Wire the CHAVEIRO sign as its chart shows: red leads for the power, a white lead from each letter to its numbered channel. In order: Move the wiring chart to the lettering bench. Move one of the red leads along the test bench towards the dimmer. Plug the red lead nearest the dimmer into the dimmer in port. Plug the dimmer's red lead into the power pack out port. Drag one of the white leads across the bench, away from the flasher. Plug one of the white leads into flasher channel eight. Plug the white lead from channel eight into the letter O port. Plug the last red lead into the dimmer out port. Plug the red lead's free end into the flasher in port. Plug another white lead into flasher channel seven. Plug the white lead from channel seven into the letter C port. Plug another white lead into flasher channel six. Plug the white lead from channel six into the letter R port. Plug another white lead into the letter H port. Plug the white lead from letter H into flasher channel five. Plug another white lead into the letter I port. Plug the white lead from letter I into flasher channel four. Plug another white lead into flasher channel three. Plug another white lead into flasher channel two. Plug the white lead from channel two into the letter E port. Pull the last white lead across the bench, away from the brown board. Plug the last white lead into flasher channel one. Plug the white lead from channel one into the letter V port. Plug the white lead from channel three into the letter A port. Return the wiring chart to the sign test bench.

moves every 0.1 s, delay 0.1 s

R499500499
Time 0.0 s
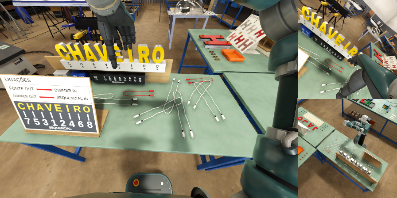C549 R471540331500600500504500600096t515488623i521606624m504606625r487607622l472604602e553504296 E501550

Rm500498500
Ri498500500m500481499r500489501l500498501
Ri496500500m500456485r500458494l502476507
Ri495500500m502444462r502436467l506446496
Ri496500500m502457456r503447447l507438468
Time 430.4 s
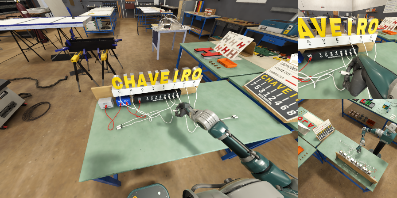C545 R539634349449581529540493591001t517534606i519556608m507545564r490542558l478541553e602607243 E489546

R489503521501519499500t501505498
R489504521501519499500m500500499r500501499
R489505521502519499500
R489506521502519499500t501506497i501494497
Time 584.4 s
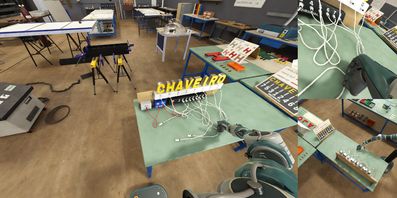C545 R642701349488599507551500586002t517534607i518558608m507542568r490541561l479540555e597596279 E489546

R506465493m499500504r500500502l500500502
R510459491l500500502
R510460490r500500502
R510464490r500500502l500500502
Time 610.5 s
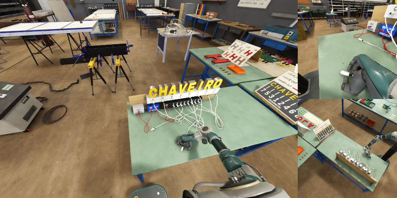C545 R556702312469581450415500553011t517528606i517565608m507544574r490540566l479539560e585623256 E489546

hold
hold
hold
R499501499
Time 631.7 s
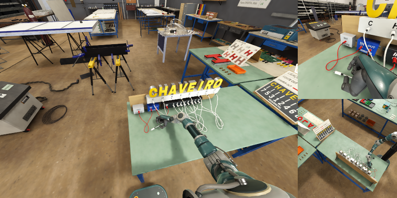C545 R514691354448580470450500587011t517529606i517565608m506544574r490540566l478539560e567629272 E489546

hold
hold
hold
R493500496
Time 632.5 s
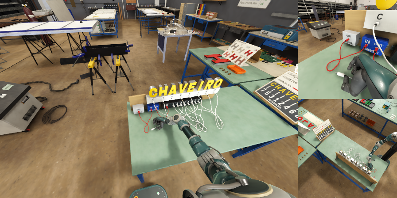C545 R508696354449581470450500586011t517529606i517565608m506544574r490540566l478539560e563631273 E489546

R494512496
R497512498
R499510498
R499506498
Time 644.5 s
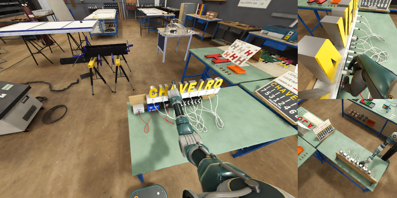C545 R548664401470583547595529508011t516529606i517566608m507544568r490542559l478540554e543625292 E489546

Rt501500500
R499499498r500500502l500500502
Rm500500502r500500502
R500497496
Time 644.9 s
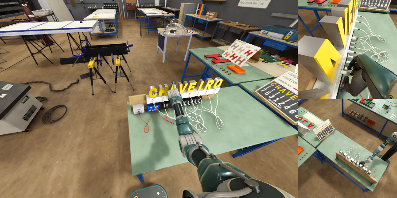C545 R548664400470583547595529508011t517529606i518566608m507544573r490541565l479540559e543625292 E489546

R503489485
R505481473
R505479463
R504482458
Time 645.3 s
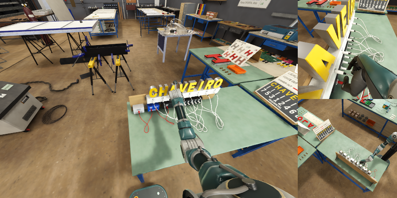C545 R549659393471583547595529508011t517529606i518566608m507543574r490540566l479540559e545628287 E489546

R503487455e513515468
R502489454e514514466
R503490455
R503491459
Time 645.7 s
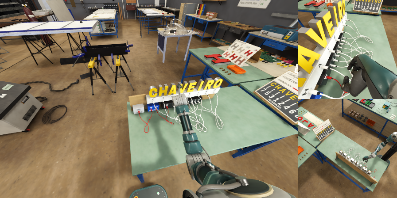C545 R551653374471583548595529508011t517529606i518566608m507543574r490540566l479540559e549635273 E489546

R502494474
hold
R499500499
hold
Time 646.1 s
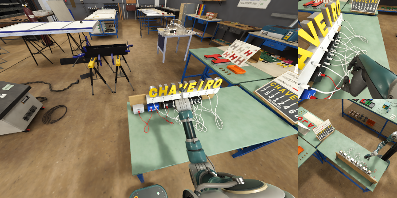C545 R552651366470583547595530508011t517529606i518566608m507543574r490540566l479540559e551638265 E489546

R499499496
R502497485
R504496474
R506497468
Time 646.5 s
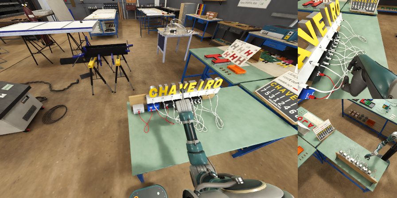C545 R552651362470583547595530508011t517529606i518566608m507543574r490540566l479540559e551638262 E489546

R506500466500499499500e510503470
R505502469e511502471
R504502474500500500500e508501475
R502501484
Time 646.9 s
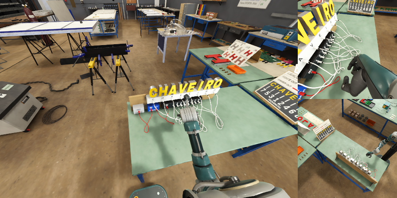C545 R555651349471583547595529508011t517529606i518566608m507543574r490540566l479540559e555640251 E489546

hold
hold
hold
hold
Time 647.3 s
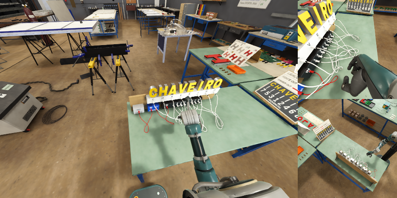C545 R555651346471583547595529508011t517529606i518566608m507543574r490540566l479540559e555640247 E489546

R496497501501499500500
R490492506502498500500e503499508
R480484513504496500500e506497517
R471476519506494500500e508494525
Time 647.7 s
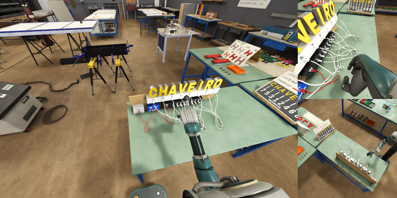C545 R552649349470582548595529511011t517529606i518566608m507543574r490540566l479540559e555640248 E489546

R464469523507493499500e509491531
R459464523508492498500e511487537
R456461521509491498500e514484540
R456461517509490497500e516480542
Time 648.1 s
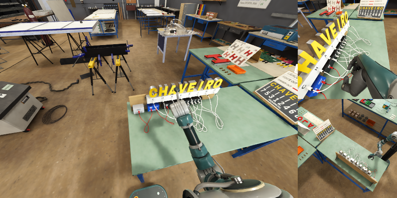C545 R537635359466577553594525524011t517529606i518566608m507543574r490540566l479540559e559636261 E489546

R459462513509491495500e516475543
R463465510508492494500e517471541
R470470506508493494500e517468537
R478475503507495493500e518468532
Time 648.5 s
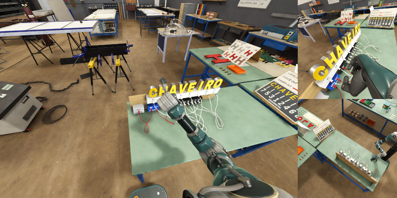C545 R520620366466573559592513538011t517529606i518566608m507543574r490540566l479540559e566626279 E489546

R485480501506496492500e517468528
R491484500505497493500e516469523
R496488499504499494500e515473517
R500491499503500495500e512477512
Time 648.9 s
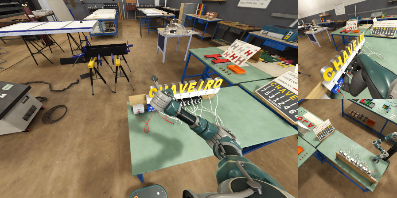C545 R515611367471572564591499542011t517529606i518566608m507543574r490540566l479540559e573612291 E489546

R501494499502500496500e509483508
R501496499502500497500e507489505
Re504495502
hold
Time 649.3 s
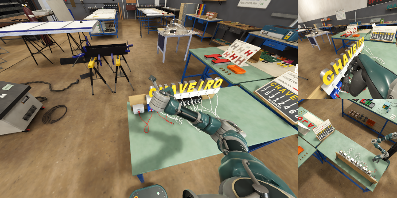C545 R516609368475571566590492542011t517529606i518566608m507543574r490540566l479540559e577605296 E489546

hold
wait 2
B500498500
B500493500
B500485500
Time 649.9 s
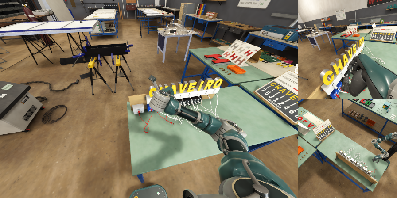C545 R516609368475571566590492542011t517529606i518566608m507543574r490540566l479540559e577604296 E489546

B499477500
B499470500
B499464500
B499459500
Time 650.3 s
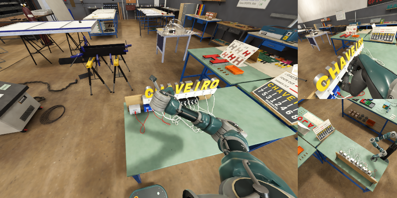C545 R517609368475571566590492542011t517529606i518566608m507543574r490540566l479540559e576604295 E489546

B499456500
B499453500
B499451500
B499451500
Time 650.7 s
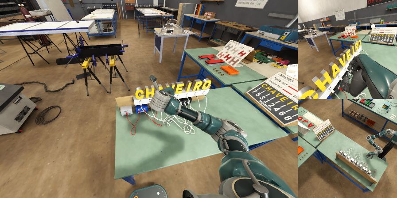C545 R516609368475571566590492542011t517529606i518566608m507543574r490540566l479540559e575604295 E489546

B499452500
B498454500
B498456500
B499460500
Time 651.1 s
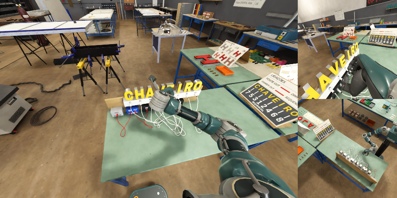C545 R516609368475571566590492542011t517529606i518566608m507543574r490540566l479540559e574604295 E489546

B500466500
B500472500
B499478500
B499485500
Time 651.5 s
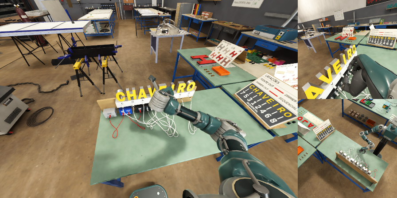C545 R515609368475571566590492542011t517529606i518566608m507543574r490540566l479540559e575604296 E489546

hold
B501498500
B501496500
B501492500
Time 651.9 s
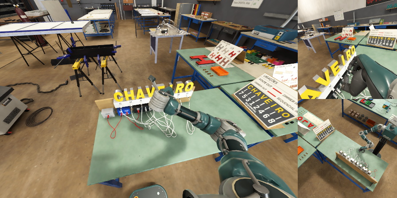C545 R515609368475571566590492542011t517529606i518566608m507543574r490540566l479540559e577605296 E489546

B502487500
B503482500
B503478500
B504475500
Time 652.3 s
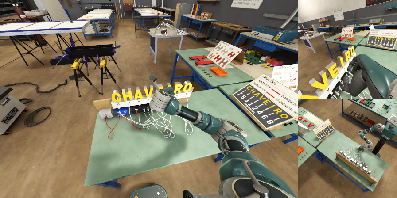C545 R517609368475571566590492542011t517529606i518566608m507543574r490540566l479540559e577604295 E489546

B505472500
B505469500
B505466500
B506463501
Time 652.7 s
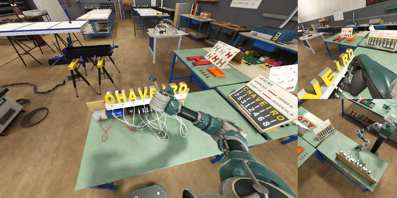C545 R516609368475571566590492542011t517529606i518566608m507543574r490540566l479540559e576604295 E489546

B507460501
B507457500
B507454500
B507452500
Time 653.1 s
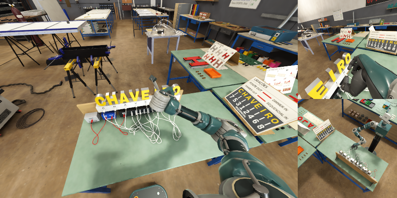C545 R516609368475571566590492542011t517529606i518566608m507543574r490540566l479540559e575604295 E489546

B508451500
B508449500
B508448501
B508447501
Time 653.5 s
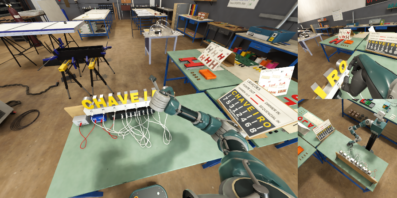C545 R516609368475571566590492542011t517529606i518566608m507543574r490540566l479540559e575604295 E489546

B509447500
B509446500
B509446500
B509446501
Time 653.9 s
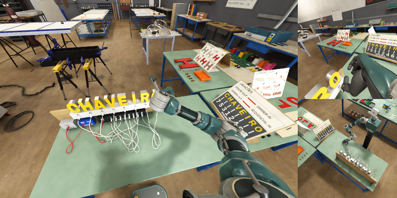C545 R516609368475571566590492542011t517529606i518566608m507543574r490540566l479540559e574604295 E489546

B508447501
B508448500
B508450500
B508451500
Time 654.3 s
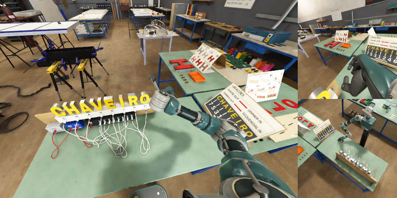C545 R516609368475571566590492542011t517529606i518566608m507543574r490540566l479540559e574604295 E489546

B508452501
B507454500
B507457500
B506460500
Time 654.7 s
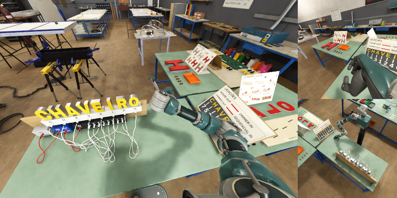C545 R516609368475571566590492542011t517529606i518566608m507543574r490540566l479540559e574604295 E489546

B506463501
B506466500
B505469500
B504472500
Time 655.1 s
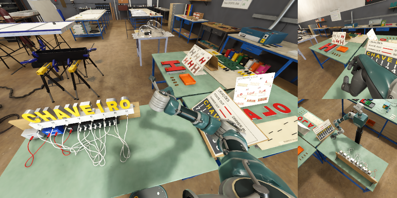C545 R516609368475571566590492542011t517529606i518566608m507543574r490540566l479540559e575604295 E489546

B504476500
B504479500
B503483500
B502487501
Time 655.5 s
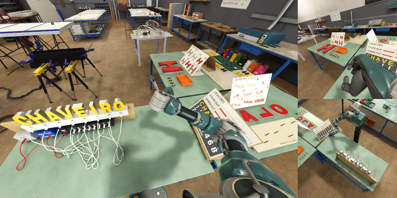C545 R516609368475571566590492542011t517529606i518566608m507543574r490540566l479540559e576604295 E489546

B501492500
B500496500
hold
hold
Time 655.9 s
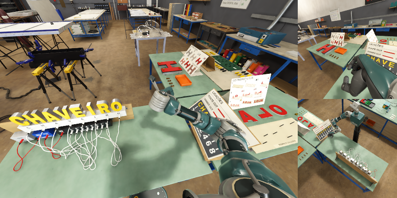C545 R516609368475571566590492542011t517529606i518566608m507543574r490540566l479540559e576604296 E489546

hold
hold
R500500499
R499503498e501503499
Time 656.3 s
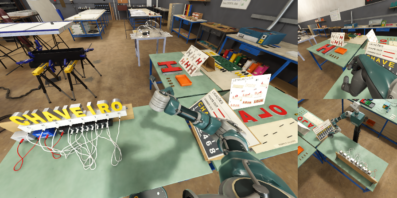C545 R516609368475571566590492542011t517529606i518566608m507543574r490540566l479540559e577604296 E489546

R499509498e501510500
R498516499e501518500
R499522499e501522499
R499527499e502524497
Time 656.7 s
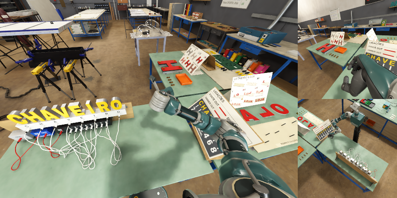C545 R516609368475571566590492542011t517529606i518566608m507543574r490540566l479540559e577603296 E489546

R499525498e502523498
R499522498e501522499
R499520498e501521499
R499519499e501520499
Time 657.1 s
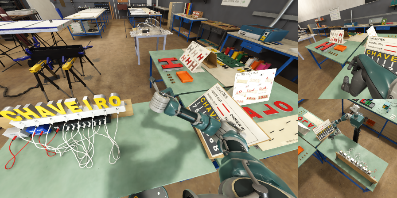C545 R516611368475571566590492542011t517529606i518566608m507543574r490540566l479540559e577604295 E489546

R499518499e501519500
R499519499e501519500
R499520498e502520499
R499519498e501520499
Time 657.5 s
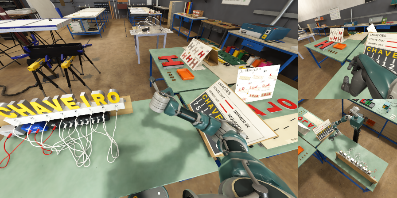C545 R516611368475571566590492542011t517529606i518566608m507543574r490540566l479540559e577604295 E489546

R499517499e501519500
R499512499e501516502
Re501509502
hold
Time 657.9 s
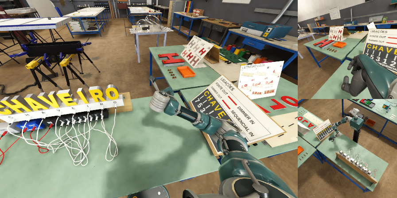C545 R516609368475571566590492542011t517529606i518566608m507543574r490540566l479540559e577604296 E489546

hold
hold
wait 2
R501500500500500499500
R505500502498499497500e506493501
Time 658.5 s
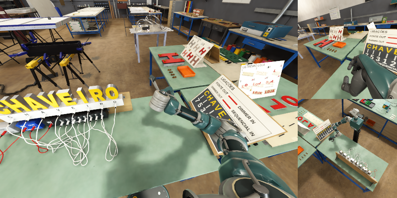C545 R516609368475571566590492542011t517529606i518566608m507543574r490540566l479540559e577604296 E489546

R512499506497499494500e512485502
R521499510495499491500e517478503
R530498512492499490500e521471502
R539496513490499488500e526465500
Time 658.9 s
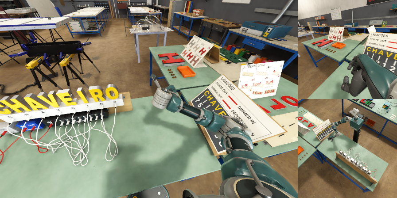C545 R522609371480576562589487544011t517529606i518566608m507543574r490540566l479540559e581599297 E489546

R550492513489501488500e529460496
R562489511487503489500e532456490
R572486507485505491500e532455484
R581483500484507494500e533455476
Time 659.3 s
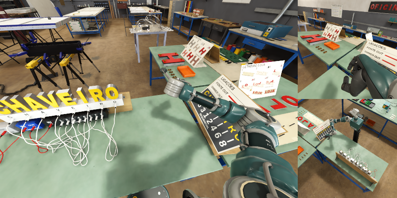C545 R544607375494587548587480546011t517529606i518566608m507543574r490540566l479540559e593582295 E489546

R586480491484509498500e533458468
R587479482485511503500e531462462
R585480473487512509500e528470456
R579483466489511513500
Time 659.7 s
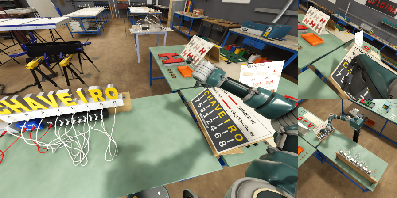C545 R580600371502597526592488538011t517529606i518566608m507543574r490540566l479540559e606564281 E489546

R571486461492510517500
R561491458495510519500e516491451
R551494459498509520500
R540498462500507521500
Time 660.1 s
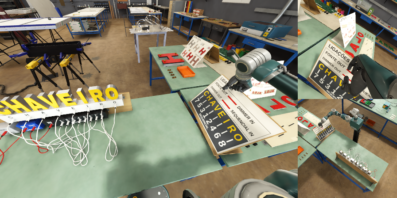C545 R610595354481597515596516523011t517529606i518566608m507543574r490540566l479540559e615557260 E489546

R531501466502506520500
R523503470503505517500
R517503476504504514500
R512504483503503510500
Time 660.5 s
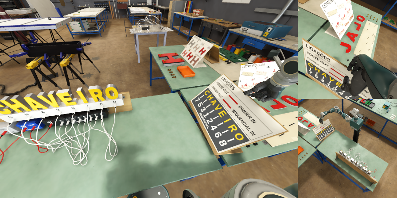C545 R623594340455587521589542516009t517529606i518562606m507543574r490540566l479540559e617553242 E489546

R507505489501502506500i498505502
R503504494500501503500i498506503
Ri498507504
Ri498508504
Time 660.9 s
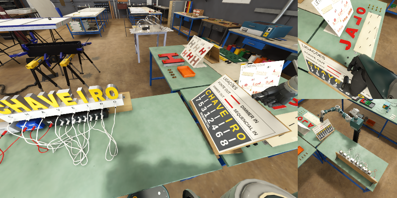C545 R627594336447580526585551515008t517529606i518561605m507543574r490540566l479540559e617552236 E489546

Ri498509505
R499504498i497511505
R501507502499501500500t499494500i496518504
R504511507499503500500t499493500i496521504
R505515511498504500500i496523504
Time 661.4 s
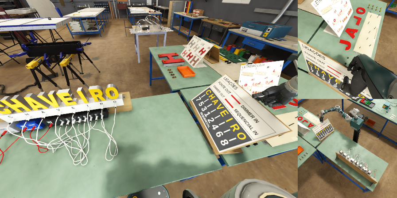C545 R628594337447580527585551514012t517526606i518562605m507544575r490540566l479540559e617553237 E489546

R504519515498505500500i495523505
R500523519498505500500i495524507
R495527521497504501500i495525509
R490530520i494527511
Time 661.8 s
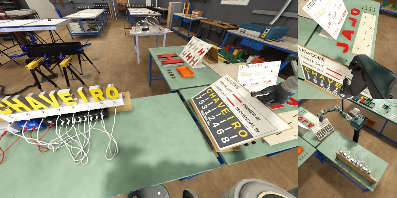C545 R633596342452581532587549507017t516522606i519565600m507544575r490540566l479540559e618553243 E489546

R486534519497500503500t500501500i495522512
R501503506499500500500t501503500i498509509 B500500500
R502503505t501500500i497514509
Rt500499500i497515508
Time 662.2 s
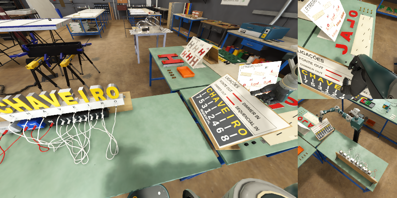C545 R635595342455584532589546504017t517524606i518568605m507544575r490540566l479540559e618554245 E489546

Ri497515508
Ri496516509
Ri497516508
R495509501i496516507
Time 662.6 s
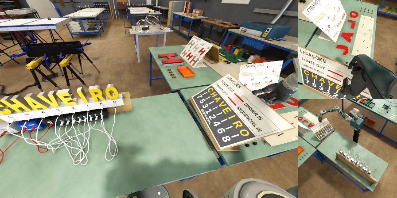C545 R635595342454582533588547505019t517522606i518569606m507544575r490540566l479540559e617553242 E489546

R496508501i496516507
R496508501i496516506
R495508500
R495508500
